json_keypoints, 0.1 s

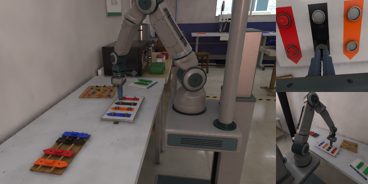R 437 -102 57, 2 0 -100, 3 100 0, 3. Base. Camera 127 945 499, 18 -92 -36, -98 -18 -3
{"arm": {"points": [435.4, -102.6, 177.4, 437.0, -114.0, 57.4, 437.6, -90.5, 57.4]}, "base": [0.0, 0.0, 0.000]}

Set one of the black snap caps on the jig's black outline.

{"arm": {"points": [434.7, -102.6, 160.3, 437.2, -112.5, 40.3, 437.8, -92.3, 40.4]}}
